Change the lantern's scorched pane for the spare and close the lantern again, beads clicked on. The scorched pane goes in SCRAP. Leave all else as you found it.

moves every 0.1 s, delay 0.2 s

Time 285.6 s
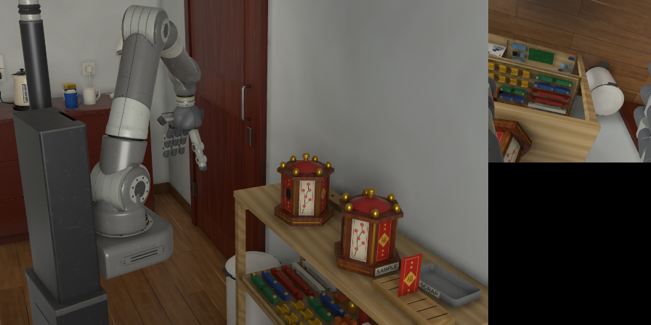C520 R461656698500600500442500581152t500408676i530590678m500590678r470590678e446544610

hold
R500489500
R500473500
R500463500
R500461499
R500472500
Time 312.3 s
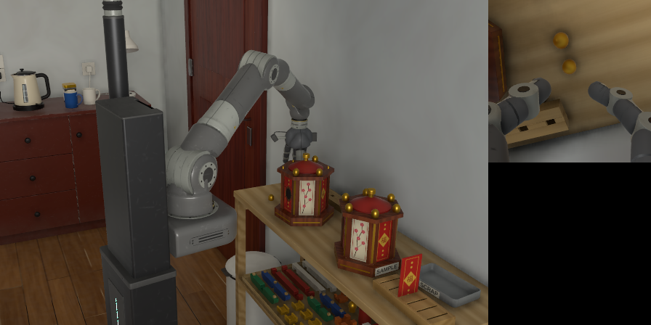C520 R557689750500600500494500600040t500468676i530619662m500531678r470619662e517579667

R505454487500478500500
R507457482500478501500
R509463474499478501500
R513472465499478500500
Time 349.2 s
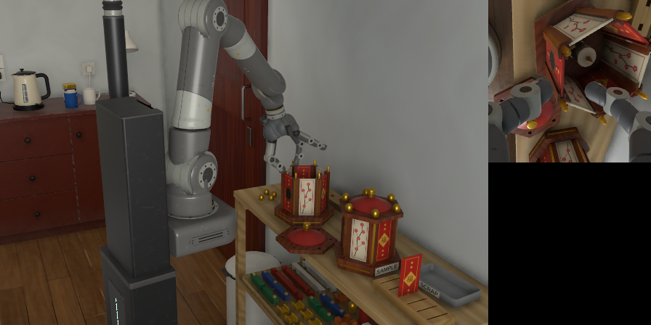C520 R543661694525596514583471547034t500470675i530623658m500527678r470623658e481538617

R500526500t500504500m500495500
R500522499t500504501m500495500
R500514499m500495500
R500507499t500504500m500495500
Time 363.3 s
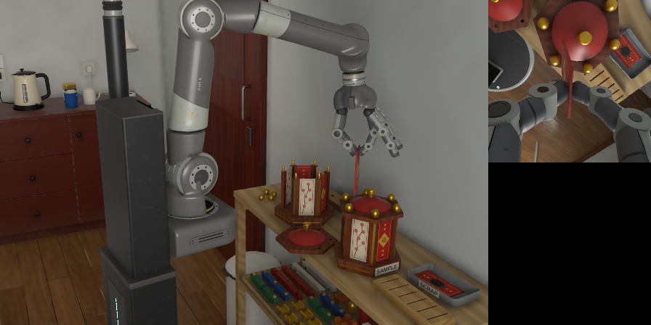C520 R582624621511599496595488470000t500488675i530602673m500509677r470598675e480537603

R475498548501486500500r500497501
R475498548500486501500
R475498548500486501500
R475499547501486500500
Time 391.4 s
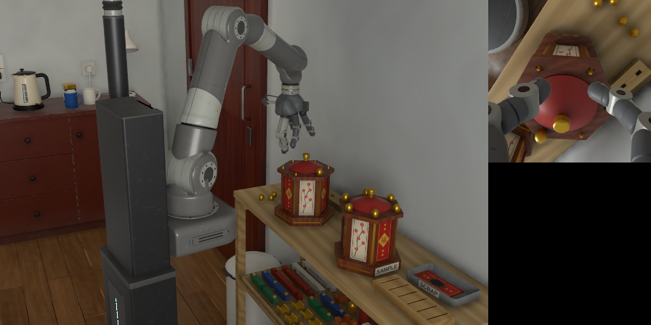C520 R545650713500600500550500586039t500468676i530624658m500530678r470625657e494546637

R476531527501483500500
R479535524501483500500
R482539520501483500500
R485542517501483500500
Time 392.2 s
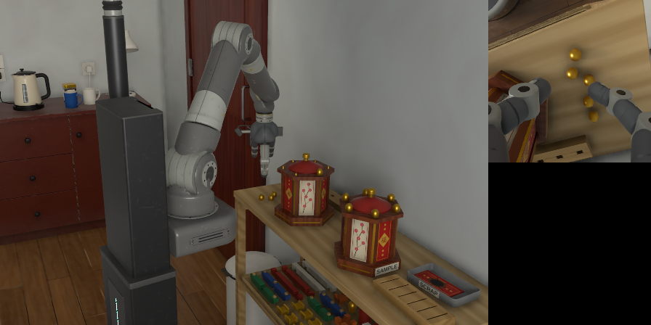C520 R524682736500600499496501600039t500468676i530623658m500530678r470625657e499559657

R500522500501492500500
hold
R500499499
hold
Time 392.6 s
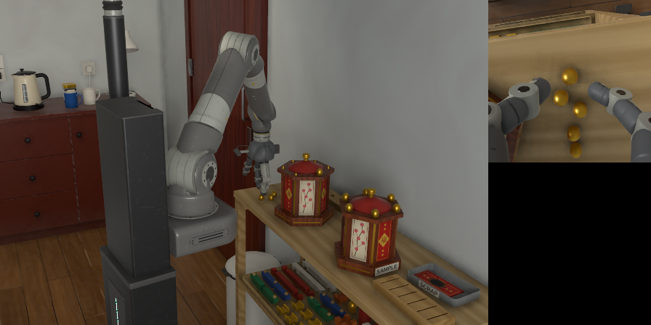C520 R523698737500600499476501597039t500468676i530623658m500530678r470625657e503566664

R500502500t500505500m500496500
R500509500t500506500m500495500
R500517500m500495500
R500516500t500506500m500495500
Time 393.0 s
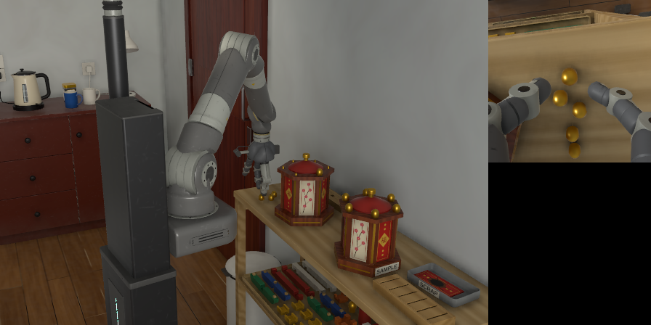C520 R523698737500600500476500597038t500468676i530623658m500530678r470625657e503566663

R500510500t500506500m500495500
R500505499t500506500m500495500
Rt500506500m500495500
Rt500505500m500495500
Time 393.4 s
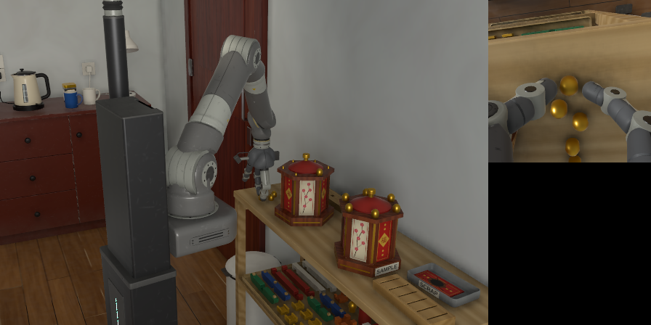C520 R523704737500600500476500597025t500475676i530623658m500523678r470625657e504569666

R500500500t500501500m500499500
Rt500503498i500500499m500494497r500499501
R500499500t500506497i500496503m500490496r500495504
R500494500t500508497i500493506m500488496r500491507
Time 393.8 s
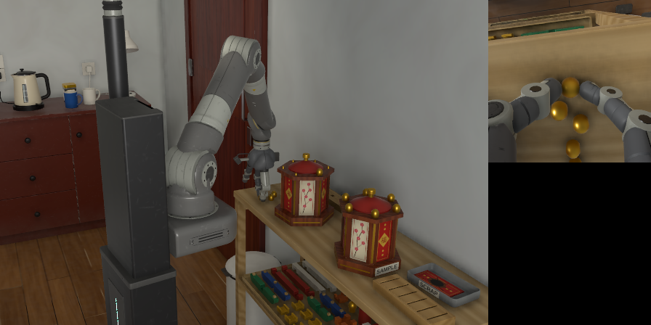C520 R523705737500600500476500597018t500479676i530623658m500521679r470625657e505569666

R500486500i500493506r500492506
R500472499i500494504r500492506
R501458498i500495504r500492505
R502451497i500495503r500492505
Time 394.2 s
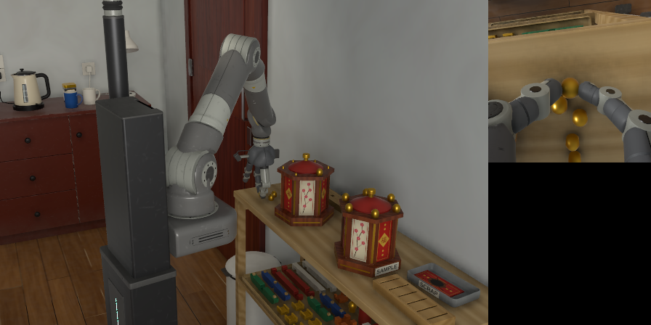C520 R523702737500600500476500597016t500480676i530615666m500519678r470617663e504568665

R502450496i500494504r500492505
R503450494499498500500m500489496r500492505
R504450491499495500500i500496502r500492505
R507452487499489501500i500498501r500491504
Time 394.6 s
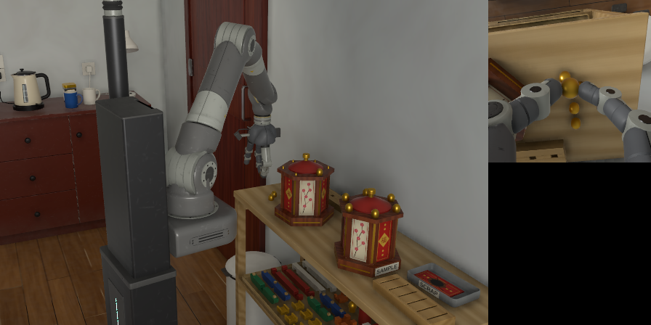C520 R524679736501600501476500597016t500480676i530607671m500519678r470606670e500558656

R509455483499485501500
R513460477500484500500i500497501r500495502
R515465470500483500500
R518477463499483500500
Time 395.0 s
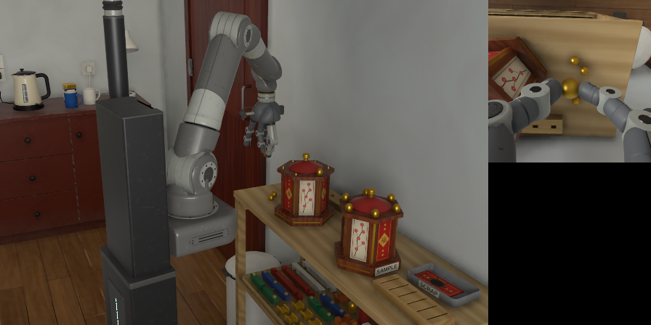C520 R527658729500600501459500591016t500480676i530604672m500519678r470596675e498551645

R522489459499483500500i500495502
R523500457499484501500
R523506455499484500500i500495502
R523509455499483500500
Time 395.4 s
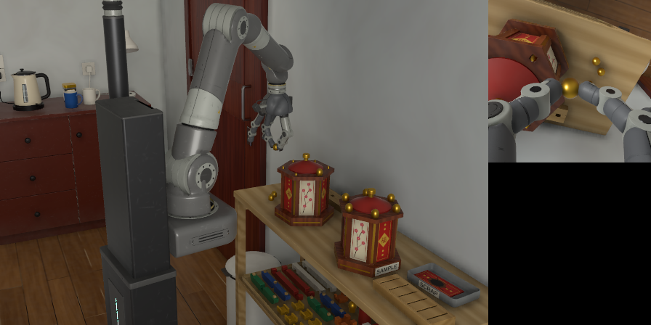C520 R536650712500600501436500577016t500480676i530598675m500519678r470595676e495544631

R522509457499483500500
R520508462499485500500
R517506468500488500500
R509503481500494500500
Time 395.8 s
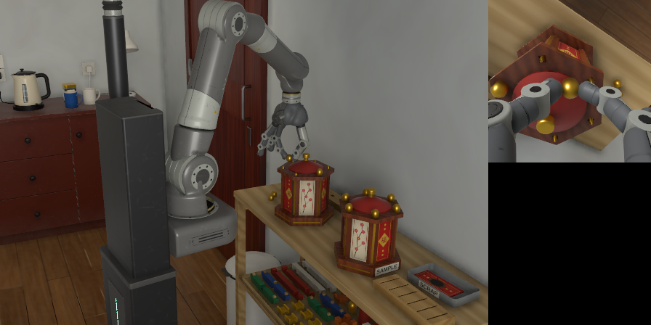C520 R545654693500600500419500559016t500480676i530595676m500519678r470595676e493541622

R503501494
hold
R500500501499500500500
hold
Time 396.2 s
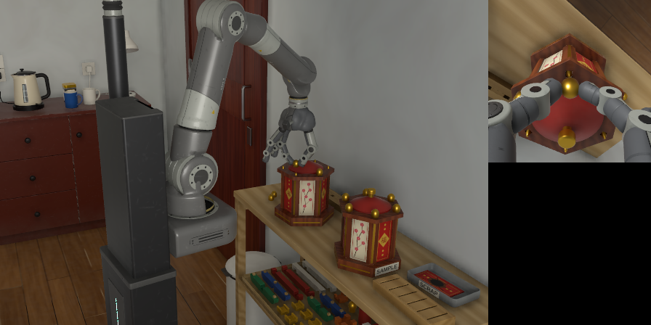C520 R549655686500600501414499552016t500480676i530595676m500519678r470595676e492540619

R500501500t500510496i500502499m500485494r500502499
R500508500t500517493i500504498m500474489r500504498
R501515499t500523489i500503499m500465482r500503499
R501516499t500523489i500501500r500501500
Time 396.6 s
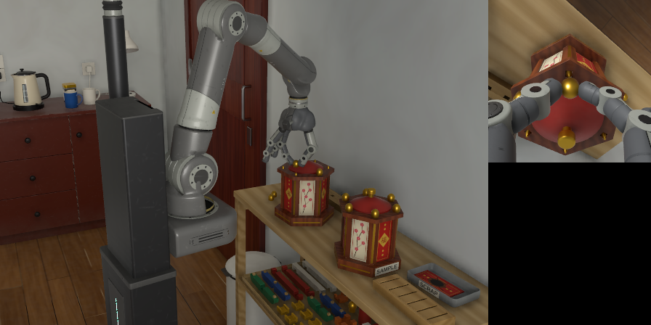C520 R549655686500600500414500552015t500480676i530596676m500519677r470596676e493540619

R500513500t500524489i500498501r500498501
R500513500i500497501r500497501
R500513500
R500511499
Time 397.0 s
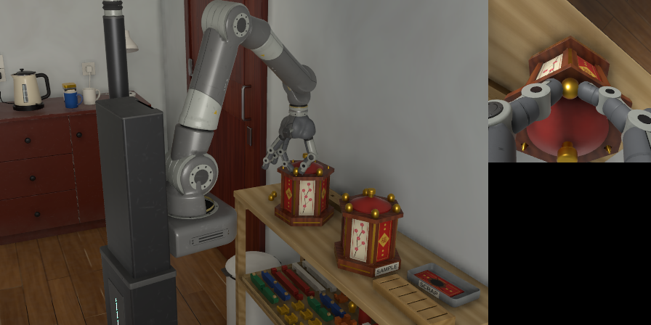C520 R549662686500600500414500552014t500481675i530597675m500518677r470597675e495541621

R500509500
R500503500
R500497500
R500496500
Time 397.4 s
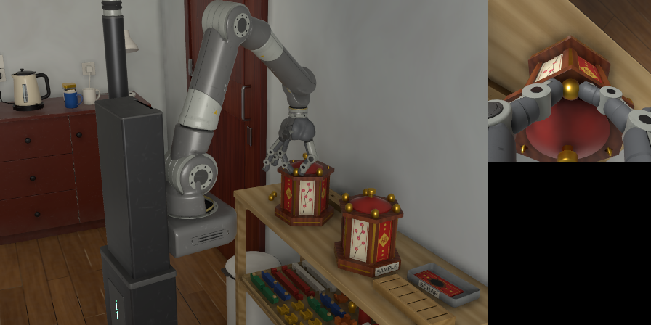C520 R549662686500600500414500552014t500482675i530595676m500519677r470595676e496542621

hold
hold
hold
R500500500t500512496m500481493
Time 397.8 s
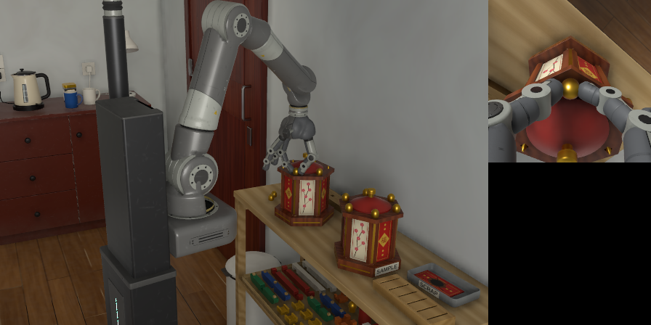C520 R549662686500600500414500552014t500481675i530595676m500518677r470595676e495542621

R500501500t500501500m500499500
R500501500t500499500m500501500
Rt500498500m500502500
Rt500496499m500503499
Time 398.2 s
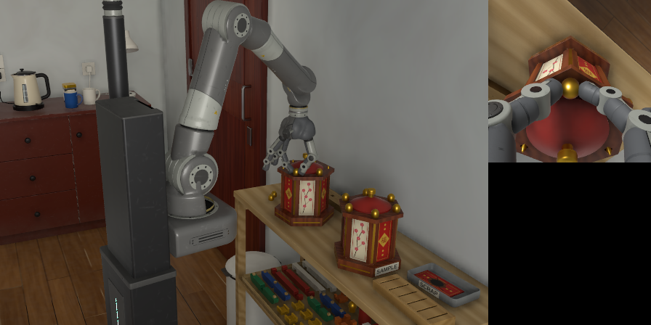C520 R549662686500600500414500552016t500480675i530595676m500519678r470595676e496542621

R500500499t500491500i500508496m500508500r500508496
R500499499t500489500i500519490m500510500r500519490
R500497500i500520488m500507501r500520488
R500489500i500518488r500518488
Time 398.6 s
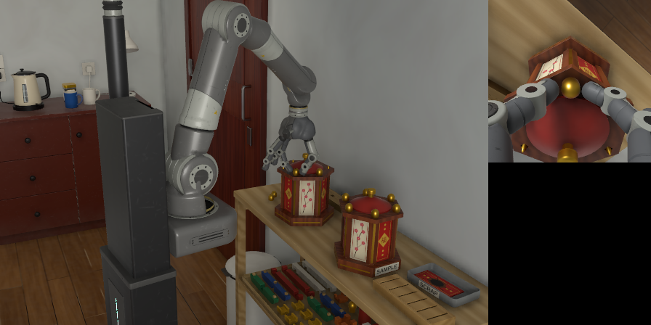C520 R549662686500600500414500552028t500474675i530599674m500526678r470599674e496541621

R499480501i500512491r500512491
R498471509i500508493r500508493
R495468519500501500500i500504496r500504496
R492476533i500503498
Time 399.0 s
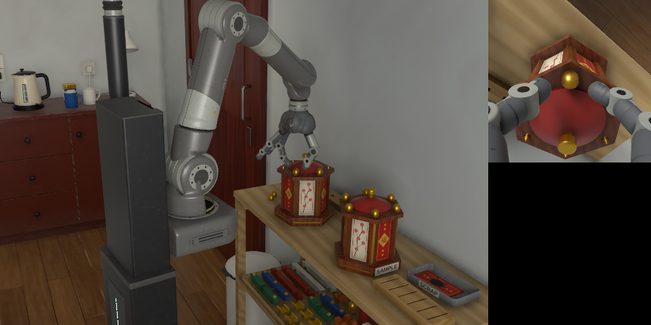C520 R549655687500600500414500552040t500468675i530621660m500531678r470621660e493541620

R489487543500501500500r500502499
R488499549500502500500e512510527
R488506550
R488510549500501500500
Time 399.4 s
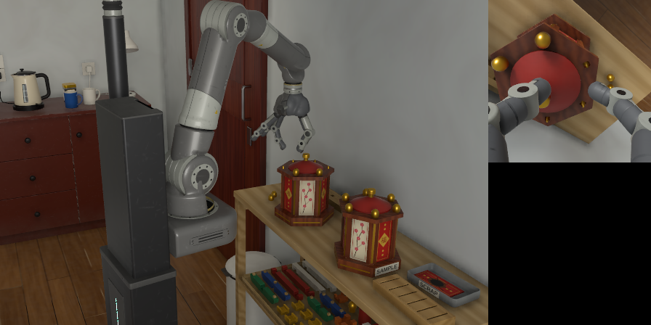C520 R545646702500600500415500553040t500467675i530625657m500531678r470625657e494542623

R489514547500501500500
R490521544501501500500
R490528541501502500500
R491534536
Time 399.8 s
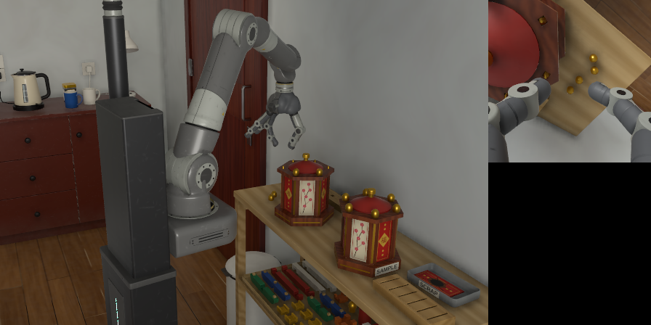C520 R540652724500600499417500555040t500467675i530625657m500531678r470625657e501548638

R493540530501501499500
R494545523
R496547518502501500500
R498549512
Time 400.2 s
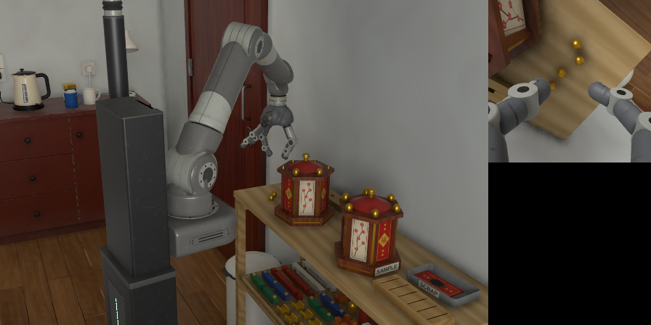C520 R536668739500600499418501557040t500467675i530625657m500531678r470625657e506558652

R498550508501501500500
R499547504501501500500
R500539502501501500500
R501522499
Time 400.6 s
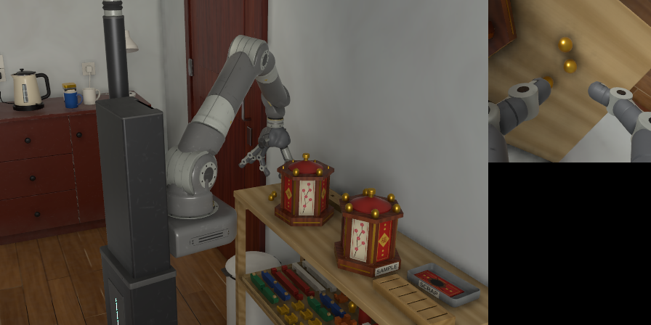C520 R535687744500600499419500558040t500467675i530625657m500531678r470625657e510569663

R500507499
hold
hold
hold
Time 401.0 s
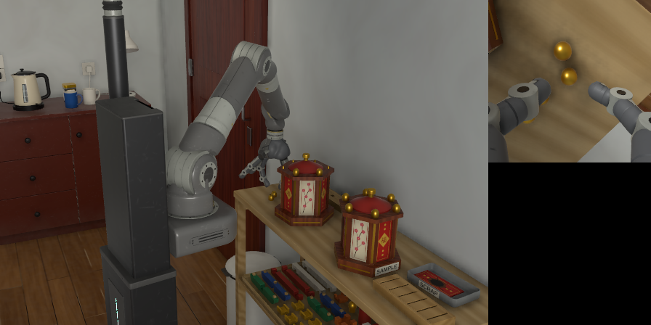C520 R535698745500600500419500559040t500467675i530625657m500531678r470625657e512573666

hold
R501510500t500504501m500495500
R501519500
R500517500t500504501m500494500
R500510499t500505500m500495500
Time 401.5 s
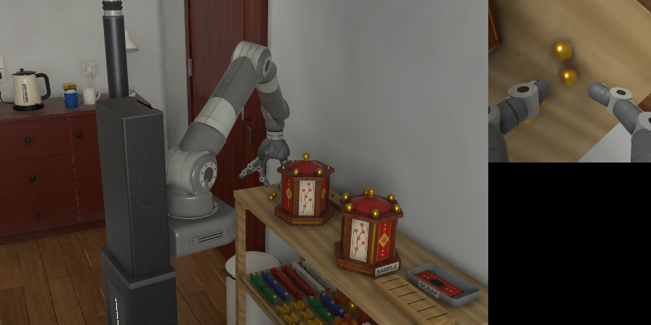C520 R535699745500600500419500559039t500468676i530625657m500530678r470625657e512574667

R500504499t500506500m500495500
R500502500t500506500m500494500
Rt500506500m500494500
Rt500506500m500494500
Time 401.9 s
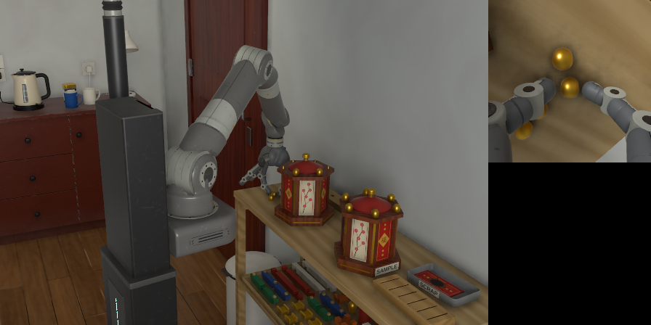C520 R535705744500600500419500559026t500474676i530625657m500523678r470625657e513577668

Rt500501500m500499500
R500499500t500503499i500499501m500495498r500499501
R500494500t500506497i500495505m500490495r500496503
R500486500t500508497i500493506m500487495r500491507
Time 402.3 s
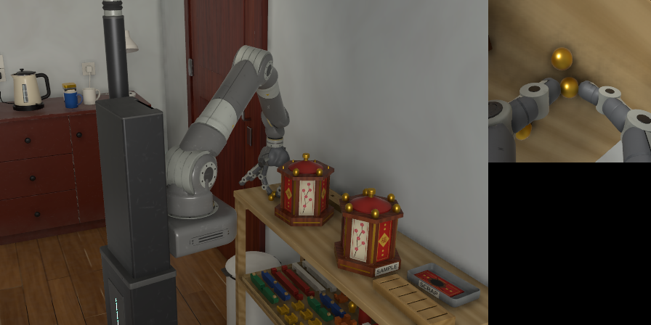C520 R535705744500600500419500559018t500478677i530625657m500519679r470625657e513577668

R501472499t500508497i500492507
R502460498500499500500t500508497i500491507r500492506
R503452498500498500500i500493505r500492506
R505450496i500494504r500492505
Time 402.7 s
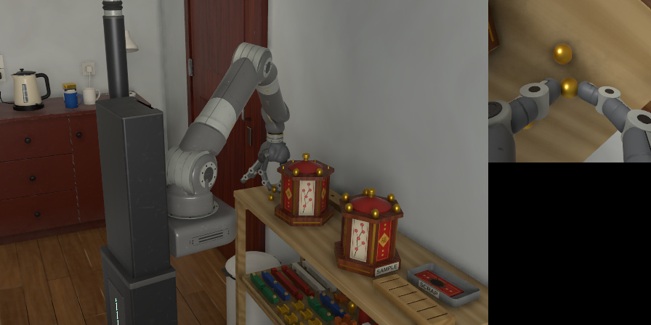C520 R535698744500600500419500559016t500479676i530617664m500518678r470617663e512573666

R508450494499498500500i500496503r500492505
R512452491i500495503r500492505
R518456486500498500500r500492505
R523460482i500498501r500492505
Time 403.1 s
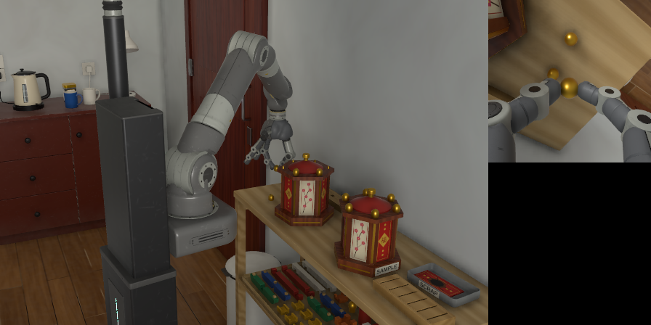C520 R537677743500600500417500557016t500479676i530609669m500518678r470608669e509564658

R530470477499499500500i500497501r500494503
R536480473499498500500
R539489471i500496502
R539493470500498501500i500494503r500498500
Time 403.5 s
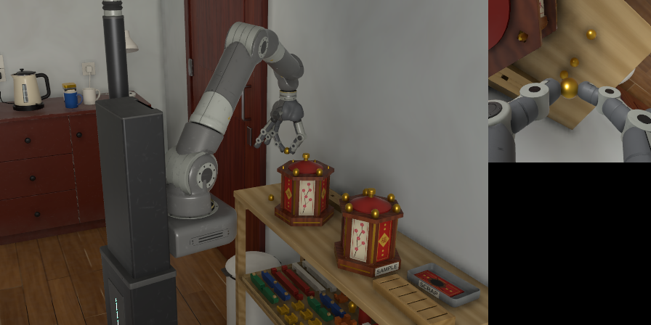C520 R547659735501600501416500555016t500479676i530605672m500518678r470599675e509558649

R535495472
R529496477499499500500
R516498487i500497501r500499501
R505500496
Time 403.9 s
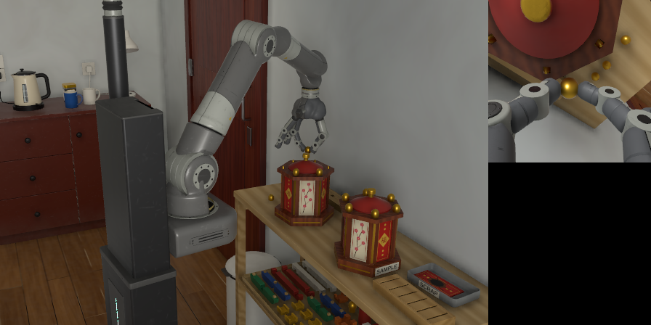C520 R562655723500600501415499552016t500479676i530600674m500518678r470596676e514556642

hold
hold
R500508500t500510496i500501499m500484494r500502499
R499516500t500518493i500504498m500473488r500505497
